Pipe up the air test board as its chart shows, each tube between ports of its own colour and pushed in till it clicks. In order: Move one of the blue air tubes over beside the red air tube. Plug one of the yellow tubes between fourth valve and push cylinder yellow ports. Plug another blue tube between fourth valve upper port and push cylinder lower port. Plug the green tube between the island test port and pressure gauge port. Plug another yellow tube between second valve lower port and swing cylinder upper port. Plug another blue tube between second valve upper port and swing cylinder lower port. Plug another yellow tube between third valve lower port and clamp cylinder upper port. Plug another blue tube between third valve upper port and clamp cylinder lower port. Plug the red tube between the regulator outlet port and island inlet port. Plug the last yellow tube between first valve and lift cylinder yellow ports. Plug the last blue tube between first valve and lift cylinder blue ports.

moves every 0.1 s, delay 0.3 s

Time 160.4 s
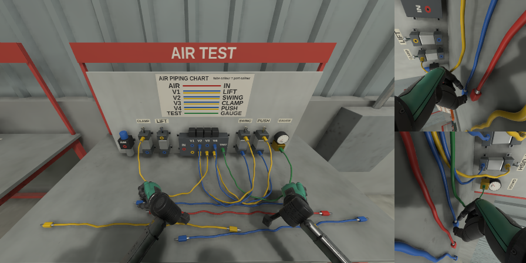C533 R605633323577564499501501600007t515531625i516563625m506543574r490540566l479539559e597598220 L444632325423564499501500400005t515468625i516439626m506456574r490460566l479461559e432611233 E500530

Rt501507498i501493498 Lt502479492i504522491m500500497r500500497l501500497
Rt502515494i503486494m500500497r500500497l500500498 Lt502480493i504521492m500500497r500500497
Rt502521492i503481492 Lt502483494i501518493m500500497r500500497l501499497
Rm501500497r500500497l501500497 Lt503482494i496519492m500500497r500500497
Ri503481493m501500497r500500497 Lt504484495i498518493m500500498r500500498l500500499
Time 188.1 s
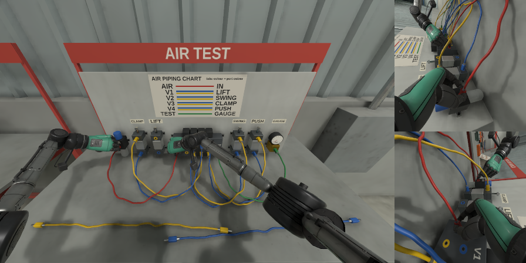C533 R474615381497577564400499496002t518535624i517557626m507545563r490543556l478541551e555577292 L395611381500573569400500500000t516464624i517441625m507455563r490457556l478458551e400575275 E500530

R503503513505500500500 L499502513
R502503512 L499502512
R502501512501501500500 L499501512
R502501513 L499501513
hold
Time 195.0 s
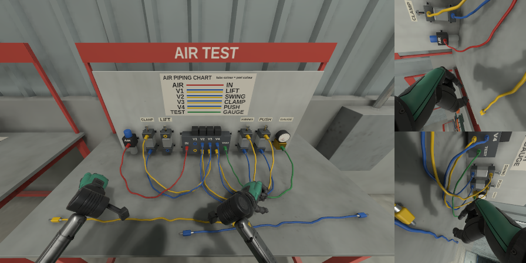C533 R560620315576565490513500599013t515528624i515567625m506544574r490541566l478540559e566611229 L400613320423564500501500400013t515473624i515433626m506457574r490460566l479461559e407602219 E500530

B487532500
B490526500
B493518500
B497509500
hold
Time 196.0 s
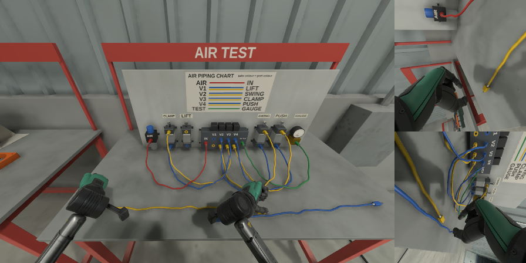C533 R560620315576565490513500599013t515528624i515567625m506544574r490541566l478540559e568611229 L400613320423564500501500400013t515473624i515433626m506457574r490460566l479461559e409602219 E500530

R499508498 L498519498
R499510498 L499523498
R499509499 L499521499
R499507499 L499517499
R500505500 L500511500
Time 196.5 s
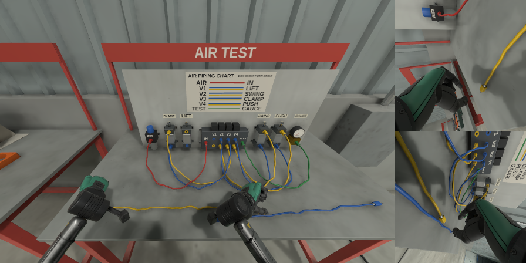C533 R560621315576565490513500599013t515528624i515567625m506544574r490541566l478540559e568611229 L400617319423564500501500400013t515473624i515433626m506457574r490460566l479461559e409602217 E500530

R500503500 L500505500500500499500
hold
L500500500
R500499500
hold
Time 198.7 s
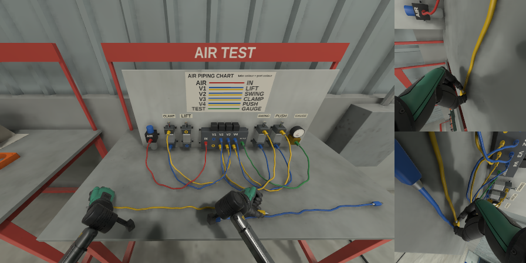C533 R560633315574563478513519597004t515533624i516560626m506544574r490541566l478540559e564612232 L400633320424565500501500400004t515468625i516442627m506457574r490460566l479461559e412603215 E500530

R499489501501499499500t502518493m500500497r500500497l501500497 L501490501t501491498i501508498m500500497r500500497
R498478502501497499500t503519493i504481492m500500497r500500497 L503478502500502500500t501492498m500500497r500500497l501499498
R496465504503493498500m500500497l500500498 L504464503500507500500i501508497m500500497l500500498
R494456505504488497500m500500497r500500497l500500498 L505455505500512500500m500500497r500500497l500500498e479489503
R493452510505485496500 L509451510500515500500m500500497r500499497l500500498e477488509
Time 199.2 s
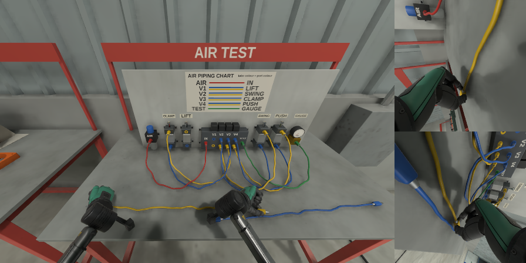C533 R560630315575563479512519598001t514535624i516558625m506544571r490540563l479540556e564612232 L400630320424565500500500400003t515467624i516443626m506456571r490460563l479461556e412603215 E500530

R492453517506484496500i499481492m500500497r500501497l500501498 L514452516500516500500t501491497i502509497m500500497l500499498
R492456526506484496500t505517494m500500497l500501498 L519455523500516500500t501489496i502511496m500500497r500499498l500499498
R491462531506483497500e507494526 L522460529500516500500t501487496i502513495m500500497r500499498l500499498
R491466536506483497500t506518494m500501497r500501498l500501498e508493526 L524465533500516500500t501485495i502515494
R491469537506483498500e507492525 L526468534500516500500t502483494i503517493m500499498r500499499l500499499
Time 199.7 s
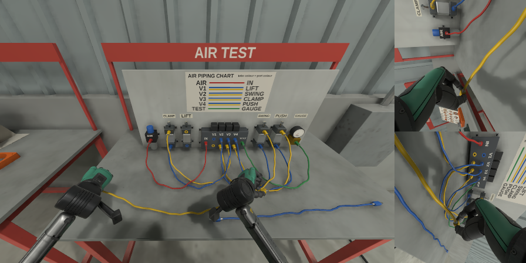C533 R556606322581559503489510599001t513536623i517558625m506544566r490541559l479540553e568611238 L405607326426565518477500403003t515467624i516443625m506456566r490459558l478460553e403599220 E500530

R490472537506483499500 L530471534500516500500t502481493i503519492r500499499
R489475536506483499500r499501499 L533474533501516499500
R488479534506483500500 L537477531501516499500t502482494r499499499
R487482532505482501500 L540480529501516499500
R485485528504482502500 L544484527500516499500
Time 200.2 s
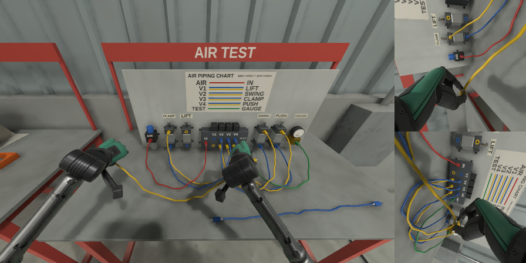C533 R550588344577553536457500591002t516535624i516558625m506545563r490542556l478542551e571606253 L421588346434564540448500415002t515466624i516443625m506455563r490458556l478458551e401595244 E500530

R484487525503482502500 L546487524500517499500
R483491522502481502500 L548490522501517500500
R483494520501481502500 L550492520501516499500
R483495518500481502500 L551494518500516499500
R482496517499482503500 L551495517500517499500
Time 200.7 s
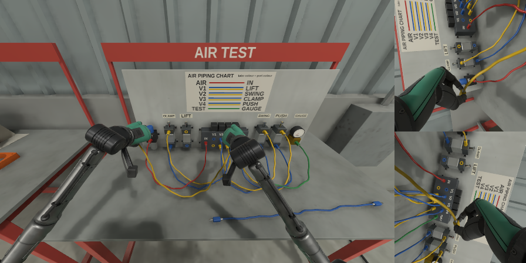C533 R543580358562551559434494575002t516535624i516558625m506545563r489542556l478542551e574603259 L442581359447564555428500431002t515466624i516443625m506455563r489457556l478458551e406593259 E500530

R482497516498482503500 L552497516500517499500
R481499515497482502500 L552498516501516499500
R481504515496482501500 L551500515501516499500e525496518
R482512515495482501500 L547504515500516500500e523496516
R488528518495482501500 L532509518500517500500
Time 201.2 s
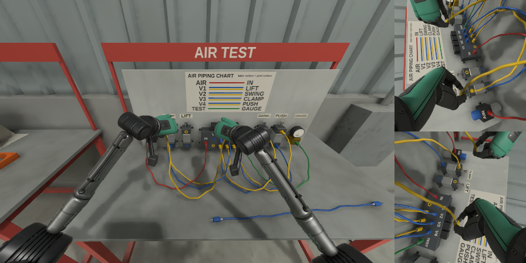C533 R532578368538553576413492549002t516535624i516558625m506545563r489542556l478542551e578598265 L469578368465564568411500454002t515466624i516443625m506455563r489457556l478458551e416590272 E500530

R495542522494482500500 L516513522500517499500
R501550524494482499500 L504515523500516499500
R503549523494483499500 L499516522500515499500
R504546519495486499500 L498514520500513499500
R503539516496489499500t502519493r500501500 L498511516500511499500
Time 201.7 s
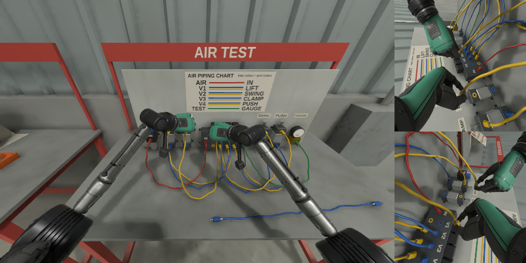C533 R524593379511560579401496517002t516535624i516558625m506545563r489542556l478542551e582592271 L486582379488564576401499485002t515466624i516443625m506455563r489457556l478458551e424585281 E500530

R501530512498493499500 L499508512
R500521508 L500506508t503484495i503515494
R500511503 L501503503t502490497i502510497
R500504500 L500501500t502492498i501508498
L500500499500501500500
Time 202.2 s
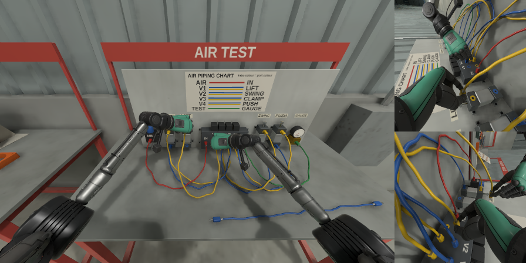C533 R525610387500564577400499500002t515535624i516558625m506545563r490543556l478542551e581589275 L486587387500564576400500500002t515466624i516443625m506455563r489457556l478458551e424583283 E500530

Li501509497
hold
hold
hold
hold
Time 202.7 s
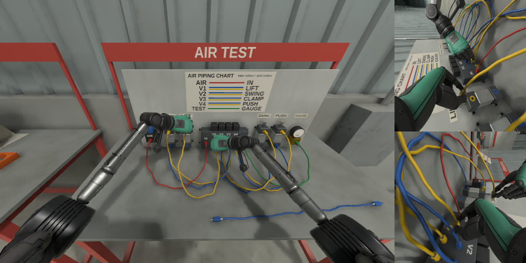C533 R525612387499564577400499500002t515535624i516558625m506545563r490543556l478542551e580589276 L486588387501564576400500501003t515467624i516443626m506455563r489457556l478458551e425582284 E500530

R500505502
R500509503
R500507502
R500503501
hold
hold
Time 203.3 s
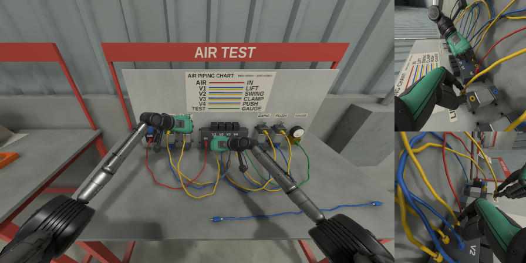C533 R525615388499564577400499500002t515535624i516558625m506545563r490543556l478542551e579589276 L486588387501564576400500501003t516467624i516443626m506455563r489457556l478458551e425582284 E500530

hold
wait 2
R500503501499500500500 L499508503496499500500
R499506503498500500500 L498516505493499500500
R499509504 L498519507492499500500
R499509504498500500500 L499516507493500500500
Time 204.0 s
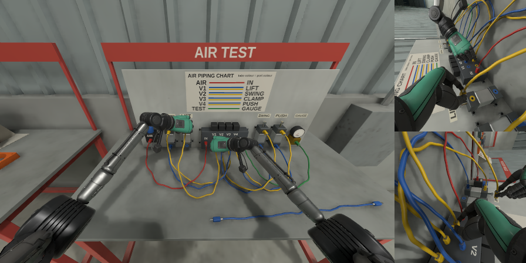C533 R525615388499564577400499500002t515535624i516558625m506545563r490543556l478542551e579589276 L486588387501564576400500501003t516467624i516443626m506455563r489457556l478458551e425582284 E500530

R499508505 L500511506495500500500
R499506507498500500500 L500507505496500500500
R499504506 L500504504
R500501505 L499500504
R501500505 L499499505
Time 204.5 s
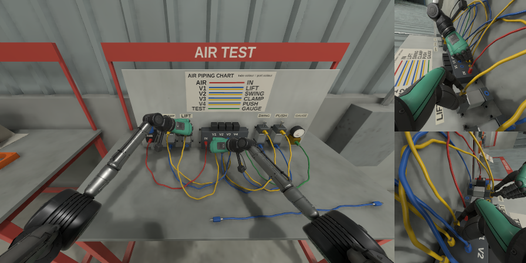C533 R524619390500567575400499500002t515535624i516558625m506545563r490543556l478542551e577589278 L485596390500573568400500499003t516467624i516443626m506455563r489457556l478458551e428580287 E500530

R501499507 L500499507
R500500508 L500500508
R500500509 L500500508
R501500507 L500500506
Lt500489497i501509497
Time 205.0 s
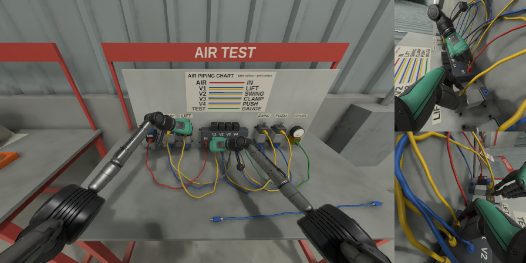C533 R524620393500568574400499500002t515535624i516558625m506545563r490543556l478542551e574587281 L485597393500574567400500499003t516467624i516443626m506455563r489457556l478458551e430578289 E500530

Lt500487496i501511496
Lt500485495i502513495
Lt501483494i503515494
Rt502523491i505476490 L499501504t501478492i504520491
R501501507t503529487i506471485 L499501506502499500500t502471487i505528486
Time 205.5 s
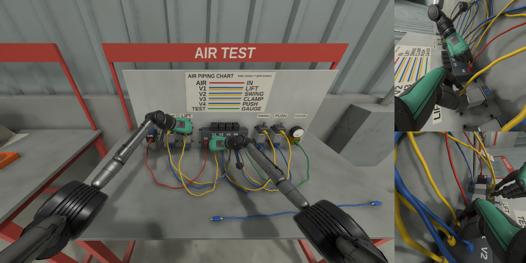C533 R524620395500567574400499500002t516535624i516558625m506545563r490543556l478542551e573586283 L485597395500574567400500500003t517467624i516443625m506455563r489457556l478458551e432577291 E500530

R501501510t503530486i506470485 L499501509503499500500t502470486i506529485
R502501511t503531486i506470484 L499502510503500500500t502469486
R503501511 L498502511504500500500
R504502513 L497503512504499500500
R505503514i506469484 L496503514503499500500
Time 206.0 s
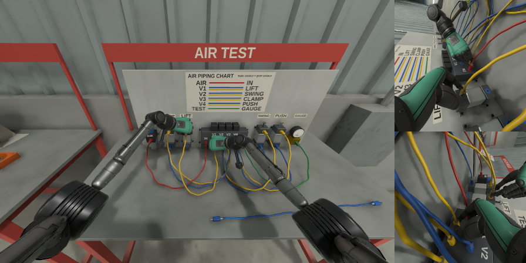C533 R524620397499568574400499500001t516535624i516558625m506545563r490543556l478542551e571585284 L485597397500573568400500499002t517466624i516444625m506455563r489457556l478458551e432577291 E500530

R504503515 L497504514
R503503516 L498503515i506530484
hold
R504502513 L498501512
R504502513
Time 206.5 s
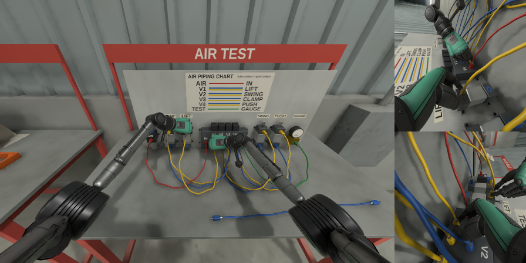C533 R524620399499568574400499500001t517535624i516557625m506545563r490543556l478542551e570584287 L485597399500570571400501499002t518466624i516443625m506455563r489457556l478458551e433577292 E500530

hold
hold
R503502505t501530486i506471485 L499502505t500478492i504522490
R501502499t499521492i504480491m500500502r500499502l500499501 L499502500t500493498i501507498
R501502499t498504498i501497498m500499507r500498506l501498505 L499502500t501501500i501500500
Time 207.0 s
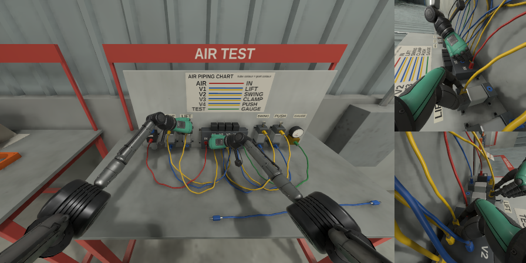C533 R524620400500568574400499500001t519535624i516557625m506545563r490543556l478542551e569583288 L485597399500570571400500500002t519466624i517444625m506455563r489457556l478458551e433577292 E500530

R501502499500499501500t497493500i499508500l500499505 L499501500t501501500i501499500
Rt497492500i499509500l501499504 Lt500501500i500498500
Rt498492501i499508501m500500502r500500502l500500502 Lt500502500i500498500
Rt499494501i499503501m500500502r500500502l500500502 Lt499506500i499493500m500500502r500501502l500501501
Rt500495500m500500502r500500502l500500502 Lt498504500i499493499m500502504r500501504l500502504
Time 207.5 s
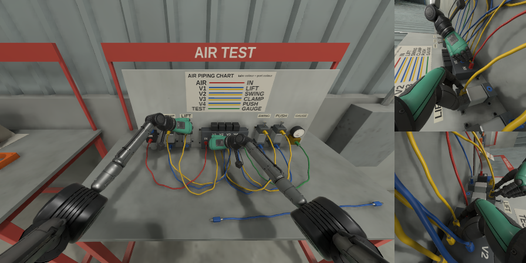C533 R524620397499567574400499500006t516532624i516562625m506544569r490541562l478540556e571585284 L485597397500570572400501499005t519468624i517441626m506455563r489457556l478458551e432578289 E500530

Rt500497500i500499500m500500502r500500502 Lt497502500m500501507l501503504
Rm500500502l501500501 Li499498500m500500505r500501506l501501505
Rm500500502r500499501l501500501 Lt498500500m500500503
R502494497t501499500r500499501 L501494498m500500502r500501505l500500503
R502482492t501500500m500500502 L501483494m500500502r500500502
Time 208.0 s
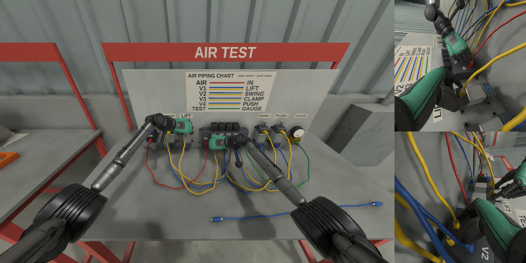C533 R524620397499567574400499500015t514525624i515567626m507544572r490541565l478539559e571584284 L485597397499570572400500499013t516473624i516433625m506456569r490459561l478461555e432578289 E500530

R502472484500502500500r500500501 L500473486501498500500m500500502r500500502l500500502
R501465475500506500500t501500500 L501469477501495499500m500500502l501500501
R500466469500511500500t501500500 L500475470500490498500m500500502l501500501
R500472465500514499500t500501500e515514478 L500485465500485496500m500500502
R506481465500516499500 L496497464501482496500
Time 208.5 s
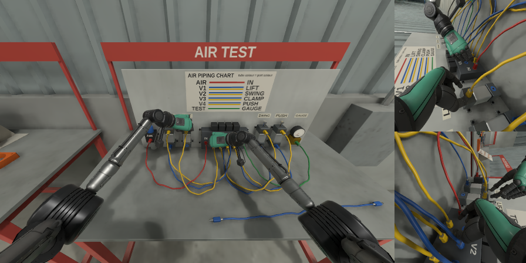C533 R524612392501567574400499503015t515526624i515567626m507544574r490540566l479539559e575585281 L485590393498569572400501497013t515473624i515433625m507457572r490460565l478461559e429578288 E500530

R516489467500517500500t500502500 L491504465502482496500
R525496470501517500500t500501500 L488508467502482496500
R529500472501517499500 L486511468502481497500e497525469
R532502473500518499500 L484512468502481497500e500524469
R533503475500518499500 L483513469502481498500e501522469
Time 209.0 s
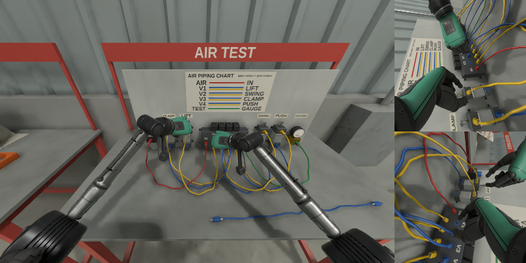C533 R530601376521567571404499529013t515527624i515567626m507544575r490540566l479539559e584592270 L482586375483568571405508470013t515473624i515433625m507457574r490460566l479461559e422588278 E500530

R533505476500517499500 L482514470501480499500
R533505477500517499500 L482513471501480499500
R534506478500517499500 L482514471501480500500
R534507478500518499500 L482515471500481501500
R535507478500518499500 L482515472500481502500
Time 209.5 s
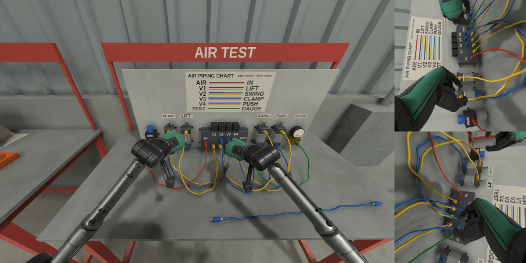C533 R549603360544566561419499559013t515527624i515567626m507544575r490540566l479539559e591599252 L472592357461567563423515437013t515473624i515433625m507457574r490460566l479461559e421601258 E500530

R535507478500517499500e499506476 L481515472499480502500
R535507479500517499500 L481515472498480503500
R535507479500518499500 L482516472498481503500
R535507480499518499500 L482516473497481503500
R535507480499517499500 L481516473496481503500
